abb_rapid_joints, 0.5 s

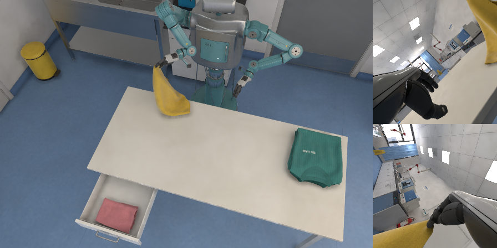R joints 146 11 -144 127 61 -108 124, 484 -277 1216, 36 -75 -55, 63 -24 73, 0, tips 2 56 119, 19 31 117, 11 59 128. L joints 8 76 -52 143 142 48 -86, 382 221 962, 55 -17 -82, -79 23 -57, 45, tips 15 -17 124, 21 -77 125, 4 -77 125. Torso joints 349. Base. Camera 1689 288 2678, -49 -17 -85, -27 96 -3
T_ROB_R: MoveAbsJ [146.0,11.3,-143.6,127.1,60.7,-108.5,123.6], vmax, fine, tool0;
T_ROB_R: g_MoveTo 0.0;
T_ROB_R: Set_thumb [1.8,55.8,119.4];
T_ROB_R: Set_index [19.0,31.3,116.8];
T_ROB_R: Set_middle [11.0,58.9,128.2];
T_ROB_L: MoveAbsJ [8.3,75.7,-52.5,142.9,142.0,48.3,-86.4], vmax, fine, tool0;
T_ROB_L: g_MoveTo 45.3;
T_ROB_L: Set_thumb [15.2,-16.8,124.3];
T_ROB_L: Set_index [21.2,-76.8,125.2];
T_ROB_L: Set_middle [4.2,-77.3,125.3];
Set_torso [348.8];
Set_base [0.0,0.0,0.0];

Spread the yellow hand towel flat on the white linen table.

T_ROB_R: MoveAbsJ [146.7,16.7,-145.9,124.4,53.6,-103.4,124.8], vmax, fine, tool0;
T_ROB_R: Set_thumb [18.9,81.4,105.8];
T_ROB_R: Set_index [18.1,27.6,114.3];
T_ROB_R: Set_middle [4.6,38.7,117.9];
T_ROB_L: Set_thumb [15.4,-16.6,124.3];
T_ROB_L: Set_middle [4.2,-77.2,125.4];
Set_base [0.0,-0.3,0.0];
